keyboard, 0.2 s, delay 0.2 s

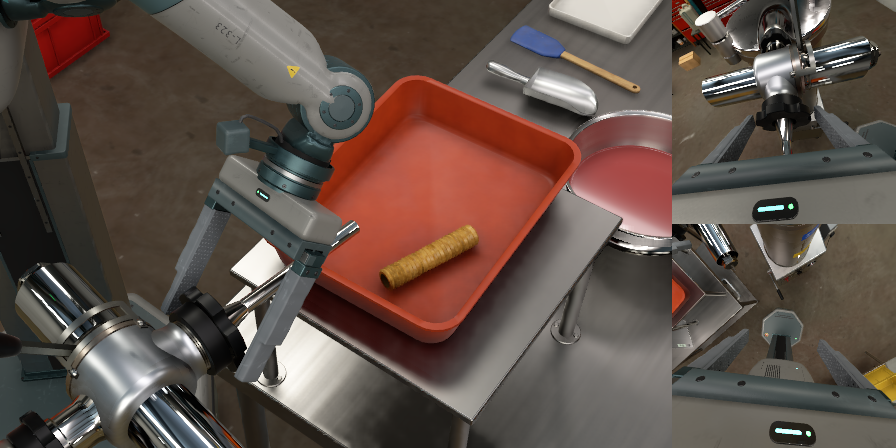R -519 577 724, 0 100 0, -99 0 -11, 128. L -137 799 539, -46 70 -54, -68 12 72, 110. Camera 944, -1 76 65, 100 2 0

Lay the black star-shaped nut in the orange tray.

L> d1 k2 l2
